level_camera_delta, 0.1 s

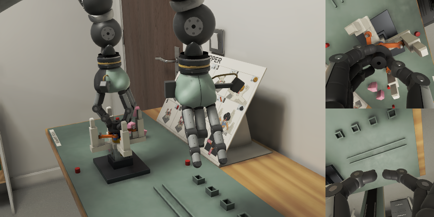R 53 297 654, 0 100 0, 18 0 -98, 8, tips 0 -13 129, 23 103 129, 0 12 131, -23 101 130. L -137 332 885, 3 100 -3, -99 3 13, 21, tips 0 19 145, 23 -15 146, 0 -20 147, -23 -16 146. Base. Camera 479, -1 32 95, 100 4 0

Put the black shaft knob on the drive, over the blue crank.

R500500500500500500501t500500500i500500500m500500500r500502499 L500501501500545499484t500491497i500503499m500510497r500503499 B500500500
